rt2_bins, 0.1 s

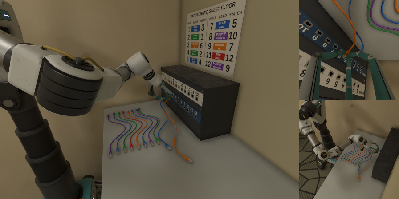R 677 14 944, 56 31 -77, -45 89 3, 7, tips 0 -21 198, 4 1 199, -4 1 199. Base. Camera 395 -685 1262, 22 89 -40, 96 -27 -6

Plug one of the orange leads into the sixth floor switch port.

0 130 129 123 128 126 125 240 128 128 128 128 128 128 128 128 128 128 128 128
